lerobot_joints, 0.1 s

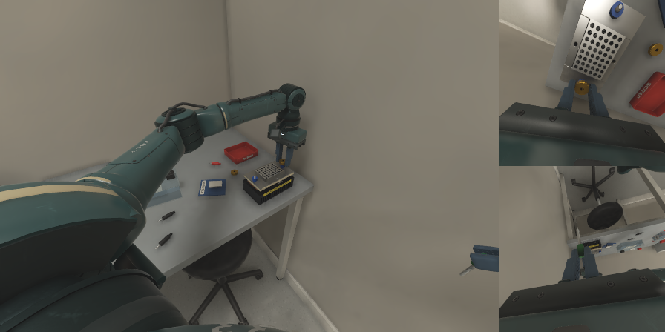R joints 112 70 -106 124 118 -49 -25, 409 -147 190, 21 67 -71, -95 32 2, 10. L joints 85 35 -79 65 83 -96 20, 587 260 94, 0 -1 -100, 16 99 -1, 25. Torso joints 315. Base. Head 36 37. Camera 100 51 457, 65 47 -60, 58 -81 0
{"right_j1.pos": 112.4, "right_j2.pos": 69.6, "right_j3.pos": -105.5, "right_j4.pos": 123.5, "right_j5.pos": 117.7, "right_j6.pos": -49.1, "right_j7.pos": -25.0, "right_grip.pos": 9, "left_j1.pos": 85.5, "left_j2.pos": 34.8, "left_j3.pos": -78.9, "left_j4.pos": 64.6, "left_j5.pos": 83.3, "left_j6.pos": -95.6, "left_j7.pos": 20.1, "left_grip.pos": 23, "t1.pos": 314.7, "forward.pos": 0.0, "left.pos": 0.0, "turn_left.pos": 0.0, "pan.pos": 35.7, "tilt.pos": 36.9}

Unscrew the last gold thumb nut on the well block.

{"right_j1.pos": 112.5, "right_j2.pos": 69.6, "right_j3.pos": -105.5, "right_j4.pos": 123.5, "right_j5.pos": 117.7, "right_j6.pos": -49.2, "right_j7.pos": -25.0, "right_grip.pos": 0, "left_j1.pos": 85.1, "left_j2.pos": 34.9, "left_j3.pos": -78.1, "left_j4.pos": 65.1, "left_j5.pos": 82.6, "left_j6.pos": -95.9, "left_j7.pos": 48.9, "left_grip.pos": 17, "t1.pos": 314.3, "forward.pos": 0.0, "left.pos": -0.2, "turn_left.pos": 0.0, "pan.pos": 35.7, "tilt.pos": 36.9}
